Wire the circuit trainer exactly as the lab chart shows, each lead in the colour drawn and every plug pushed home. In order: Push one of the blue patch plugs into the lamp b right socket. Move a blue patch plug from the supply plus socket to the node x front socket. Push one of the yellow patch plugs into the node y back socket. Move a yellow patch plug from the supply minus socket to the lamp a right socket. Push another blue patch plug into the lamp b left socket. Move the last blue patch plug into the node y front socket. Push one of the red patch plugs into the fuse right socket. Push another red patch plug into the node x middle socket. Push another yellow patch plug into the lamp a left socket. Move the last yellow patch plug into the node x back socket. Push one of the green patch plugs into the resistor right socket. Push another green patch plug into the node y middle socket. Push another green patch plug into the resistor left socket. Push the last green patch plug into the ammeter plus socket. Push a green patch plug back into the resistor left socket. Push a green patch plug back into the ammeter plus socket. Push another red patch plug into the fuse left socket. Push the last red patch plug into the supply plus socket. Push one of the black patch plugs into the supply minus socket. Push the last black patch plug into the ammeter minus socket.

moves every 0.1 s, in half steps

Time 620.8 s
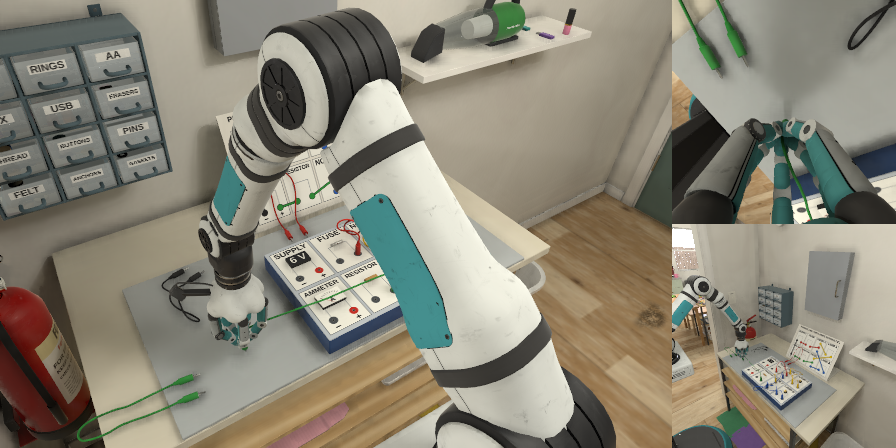C539 R459691400498600498577503564001t500490647i507496646m502506645r492504645l491494646e501547355

hold
R506504498t500505497i498501500m502498500r506501499l504506499
R508504500t500507495i497501499m503497499r509501498l507508497
R513506503t500509494i496502499m504495499r512500497l509511494
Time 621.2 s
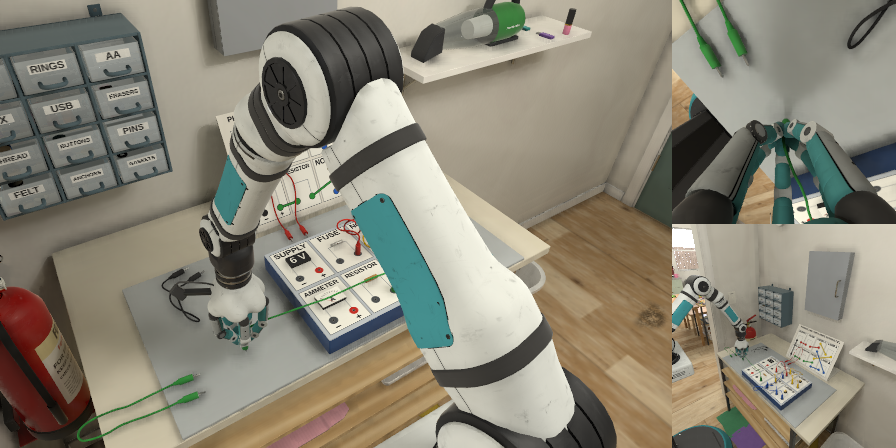C539 R459691400498600498577503564002t500491647i508498647m505508647r494507647l491496647e501546355

R516508506t500511493i494502497m502492497r514497495l512511492
Rt500512493i491501495m498490495r513494494l512510490
Ri488502493m493488492r510489492l511505492
R504500499
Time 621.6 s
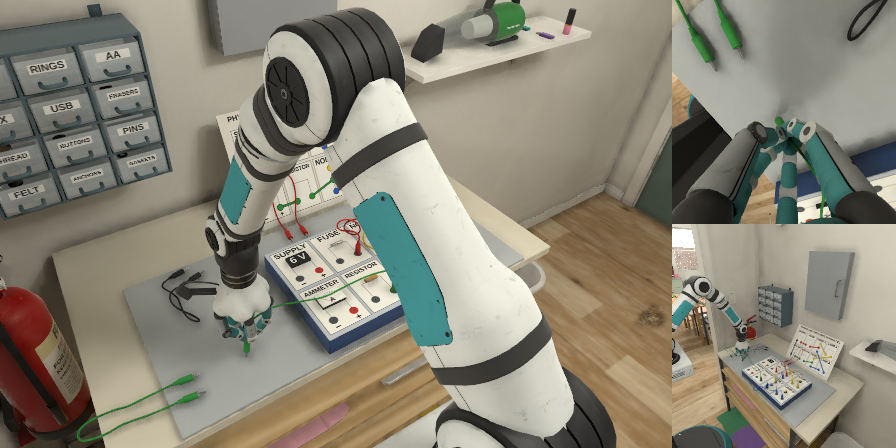C539 R461692401498600498577503564003t500496644i509497647m512506648r502512647l495506644e501547356

Rt500496502i496502497m488498496r492489497l499489502
Rt500488503i500500499m490509498r491500500l492493503
Rt500487501i502500499m494514500r491503501l493495501
Rt500488500i502501499m494514500r497508501l492500501
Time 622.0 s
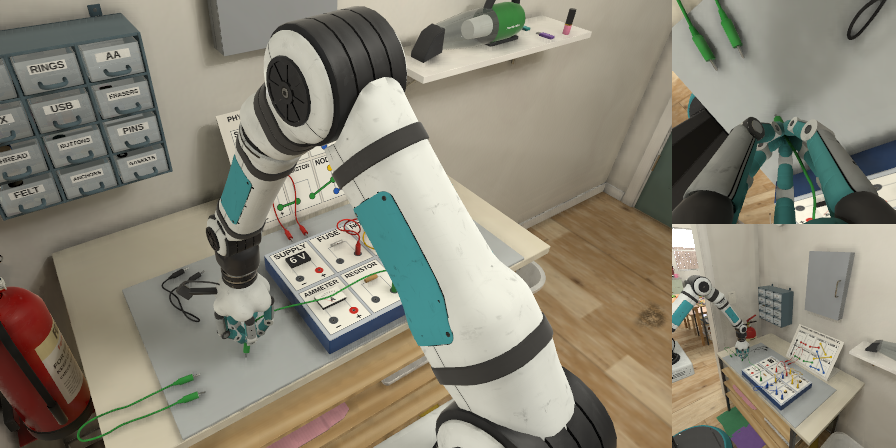C539 R461692401498600498577503564010t500487646i510496647m505513647r494511647l490499646e502547356

Rt500496500i502500500m501506500r503507500l490502501
Rt500501501m503497499r502501499l496499501
Rt500503501i502499501m503493499r501497499l500497501
Rt500503501i502499500m501493499r499496499l503496500
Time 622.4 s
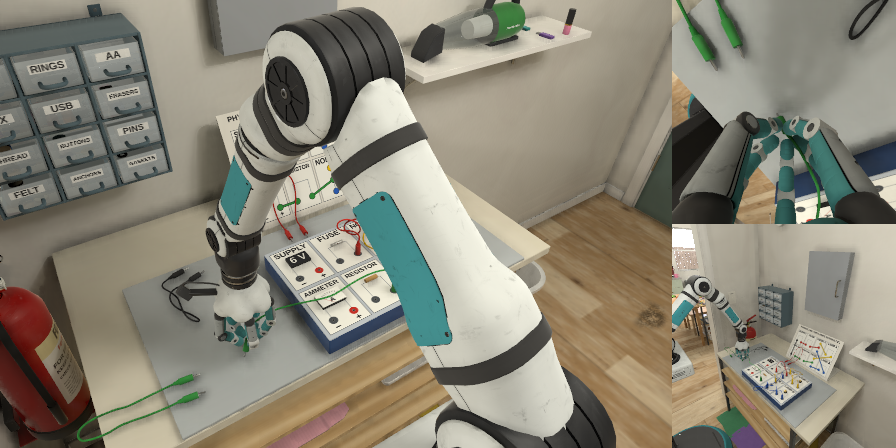C539 R461692400498600498577503564018t500484646i511496647m508516647r494515647l484499647e502547356

Rr499496499l503497500
Rr499498499
Rm500497500
Rm500498500
